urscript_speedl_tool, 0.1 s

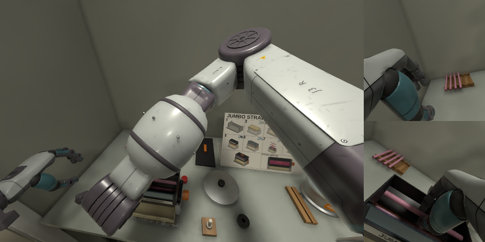R -130 453 281, 4 98 21, 13 -21 97, 7, tips 21 47 153, 30 75 154, 5 75 154. L -386 380 274, 16 82 55, 22 51 -83, 46, tips 21 -24 153, 30 -91 155, 6 -91 154. Base. Camera 588, 0 54 84, 100 0 0

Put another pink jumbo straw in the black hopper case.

speedl(in_tool([0.000, 0.000, 0.000, 0.00, 0.00, 0.00]), a=5) # right
rq_move(255) # right
set_thumb([-0.006, -0.039, 0.015]) # right
set_index([0.005, 0.025, 0.011]) # right
set_middle([-0.002, 0.017, 0.013]) # right
speedl(in_tool([0.000, 0.000, 0.000, 0.00, 0.00, 0.00]), a=5) # left
rq_move(155) # left
set_thumb([0.000, 0.000, 0.000]) # left
set_index([0.000, 0.000, 0.000]) # left
set_middle([0.000, 0.000, 0.000]) # left
set_base([0.000, 0.000, 0.00])
